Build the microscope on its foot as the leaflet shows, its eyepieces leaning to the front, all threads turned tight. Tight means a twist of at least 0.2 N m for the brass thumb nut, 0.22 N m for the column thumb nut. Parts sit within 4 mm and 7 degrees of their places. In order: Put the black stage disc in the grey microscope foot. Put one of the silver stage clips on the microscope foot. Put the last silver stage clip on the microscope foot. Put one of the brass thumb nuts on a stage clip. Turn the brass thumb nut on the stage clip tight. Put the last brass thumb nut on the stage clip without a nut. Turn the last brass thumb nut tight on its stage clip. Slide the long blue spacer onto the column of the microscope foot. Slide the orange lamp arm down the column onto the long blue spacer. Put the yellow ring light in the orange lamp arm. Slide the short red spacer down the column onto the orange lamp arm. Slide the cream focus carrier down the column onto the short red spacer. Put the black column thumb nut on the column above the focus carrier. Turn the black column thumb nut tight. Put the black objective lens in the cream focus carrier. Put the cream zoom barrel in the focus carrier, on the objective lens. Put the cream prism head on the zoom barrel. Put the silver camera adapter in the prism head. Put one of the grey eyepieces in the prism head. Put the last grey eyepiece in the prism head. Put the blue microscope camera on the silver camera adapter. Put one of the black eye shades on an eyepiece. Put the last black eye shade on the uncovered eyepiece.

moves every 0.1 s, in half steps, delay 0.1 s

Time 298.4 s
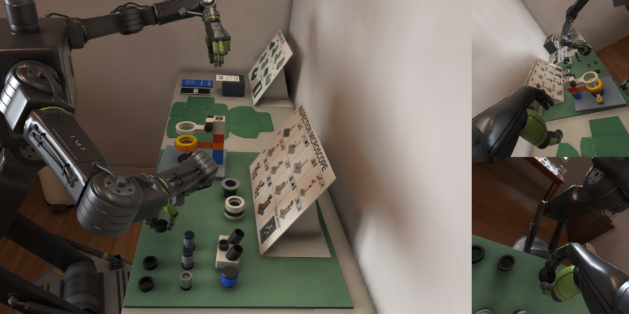C533 R464675446500600500404500529030t515524624i524569625m506569625r490541557l479541552e456609379 L488619592507598483463518591051t515486624i524420625m506420625r490459566l479461559e410589602

R537446605500518500500
R537446605500518500500r499501499l500501499
R537444605500518500500
R535444605500520500500
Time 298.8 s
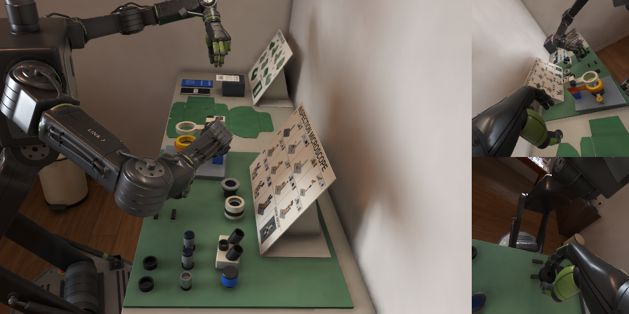C533 R473663469499600499409500542030t515524624i524569625m506569625r490542556l478542551e467610395 L488619592507598483463518591051t515486624i524420625m506420625r490459566l479461559e410589602

R537444605500520498500
R538446603502518499500
R538446603502518499500e530476591
R538444603500518498500e525468594
